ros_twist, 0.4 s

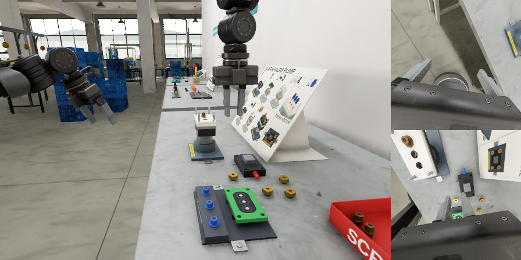R 559 -250 159, 0 0 -100, 64 -77 0, 24. L 427 157 111, 40 -11 -91, -3 -99 11, 110. Base. Camera -7 -512 298, 79 54 -29, 56 -83 -2

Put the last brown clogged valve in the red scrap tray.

right_twist: {linear: {x: 0.098, y: 0.228, z: 0.027}, angular: {x: 0.00, y: 0.00, z: 0.00}}
right_gripper: {position: 0.024}
left_twist: {linear: {x: 0.000, y: 0.000, z: 0.000}, angular: {x: 0.00, y: 0.00, z: 0.00}}
left_gripper: {position: 0.110}
cmd_vel: {linear: {x: 0.000, y: 0.000}, angular: {z: 0.000}}
